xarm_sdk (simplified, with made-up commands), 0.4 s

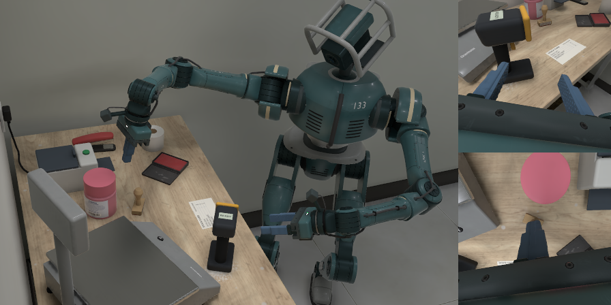R 470 -566 954, 12 -18 -98, -70 -71 4, 0. L 538 -138 878, -7 -93 -37, -94 18 -28, 76. Camera 1659 -121 1890, -81 -11 -58, -20 98 9
right.set_servo_cartesian([469.7, -565.9, 954.0, 177.5, -12.1, -44.1])
right.set_gripper_position(0)
left.set_servo_cartesian([537.6, -137.8, 878.1, -143.1, -62.7, -134.6])
left.set_gripper_position(587)

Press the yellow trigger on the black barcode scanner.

right.set_servo_cartesian([414.5, -650.8, 963.7, 178.6, -10.3, -52.6])
right.set_gripper_position(5)
left.set_servo_cartesian([559.4, -157.0, 869.3, -141.9, -75.0, -125.6])
